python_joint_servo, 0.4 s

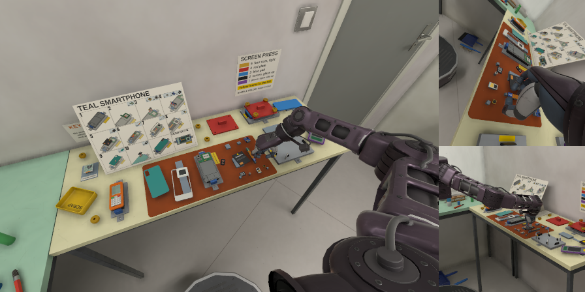R joints 52 68 -67 81 115 -59 -75, 459 -322 42, 1 0 -100, 32 95 0, 8, tips 15 24 91, 15 55 91, 5 36 62, -8 34 56, -17 33 50. Torso joints 613. Base. Head -20 49. Camera 124 -30 581, 62 -23 -75, -34 -94 0
arm.servo_j([0.902, 1.185, -1.175, 1.407, 2.014, -1.038, -1.305])
arm.gripper.move(0.008)
arm.move_thumb(0.015, 0.024, 0.091)
arm.move_index(0.015, 0.055, 0.091)
arm.move_middle(0.005, 0.036, 0.062)
arm.move_ring(-0.008, 0.034, 0.056)
arm.move_little(-0.017, 0.033, 0.050)
torso.move(0.613)
base.move(0.000, 0.000, 0.000)
head.move(-0.352, 0.849)

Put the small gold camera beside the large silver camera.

arm.servo_j([0.892, 1.166, -1.166, 1.343, 2.037, -1.098, -1.415])
arm.move_thumb(0.015, 0.024, 0.090)
arm.move_index(0.014, 0.055, 0.091)
arm.move_little(-0.018, 0.033, 0.050)
